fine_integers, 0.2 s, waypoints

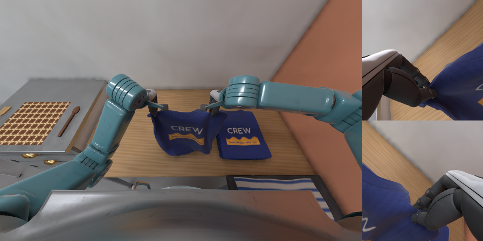R 421 -131 1119, 0 0 -100, 100 0 0, 2, tips 13 31 124, 21 47 124, 4 49 127. L 423 114 1119, -1 0 -100, -100 0 1, 0, tips 20 -34 125, 21 -50 126, 4 -46 125. Base. Head 0 55. Camera 98 0 1514, 57 0 -82, 0 -100 0
42138,-13085,111945,-22208,-22196,51,161,1331,3121,12441,2105,4679,12448,425,4886,12652,42255,11377,111890,22161,-22241,-82,0,2050,-3448,12463,2098,-4996,12553,437,-4564,12510,0,0,0,14,9588

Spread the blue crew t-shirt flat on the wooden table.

42139,-13086,109945,-22200,-22218,50,0,1951,7100,10553,1805,2370,11151,529,3395,11745,42256,11377,109890,22161,-22243,-74,0,2065,-7285,10491,1806,-2373,11111,558,-3424,11737,-4,-6,-2,10,9588
